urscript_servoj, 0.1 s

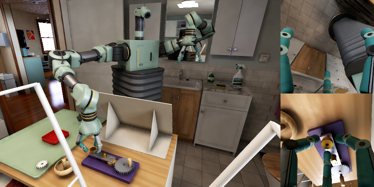R joints 82 80 -105 92 -115 78 101, 392 -544 68, 0 0 -100, 33 94 0, 40, tips 0 -28 147, 24 14 146, -25 14 146. L joints 119 36 -85 120 -99 119 -44, 359 134 405, 0 0 -100, 0 -100 0, 142, tips 0 82 147, 71 -41 147, -71 -41 147. Torso joints 476. Base. Camera 942 -725 526, -73 59 -34, 62 78 2
servoj([1.4238, 1.3883, -1.8401, 1.6041, -2.0032, 1.3601, 1.7574]) # right
rq_move(184) # right
set_thumb([0.000, -0.028, 0.147]) # right
set_index([0.024, 0.014, 0.146]) # right
set_middle([-0.025, 0.014, 0.146]) # right
servoj([2.0759, 0.6310, -1.4843, 2.0916, -1.7319, 2.0834, -0.7667]) # left
rq_move(0) # left
set_thumb([0.000, 0.082, 0.147]) # left
set_index([0.071, -0.041, 0.147]) # left
set_middle([-0.071, -0.041, 0.147]) # left
set_torso([0.476])
set_base([0.000, 0.000, 0.0000])

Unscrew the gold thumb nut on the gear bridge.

servoj([1.4046, 1.3854, -1.8214, 1.6003, -2.0077, 1.3635, 2.5064]) # right
rq_move(195) # right
set_thumb([0.000, -0.023, 0.146]) # right
set_index([0.020, 0.011, 0.145]) # right
set_middle([-0.020, 0.012, 0.145]) # right
servoj([2.0779, 0.6305, -1.4842, 2.0896, -1.7310, 2.0850, -0.7687]) # left
set_base([0.000, 0.000, -0.0002])
